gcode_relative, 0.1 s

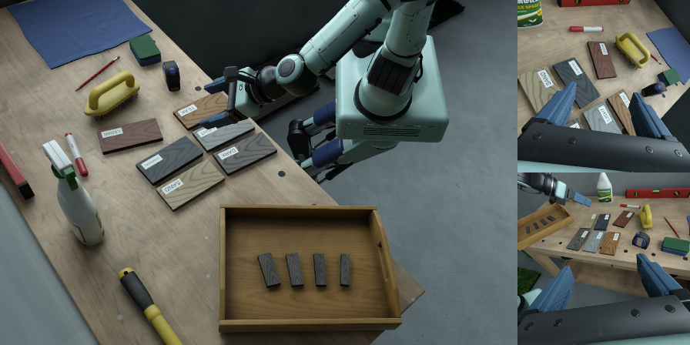R 245 -39 261, 37 80 -48, 91 -41 3, 94. L 360 367 172, 77 -10 -63, 6 -97 22, 80. Camera 253 1070 911, -2 -59 -81, -99 -10 10

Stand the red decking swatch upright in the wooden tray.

T2 G91 G1 X21.5 Y-1.2 Z-12.1 A1.1 B0.9 C1.8 S80.0
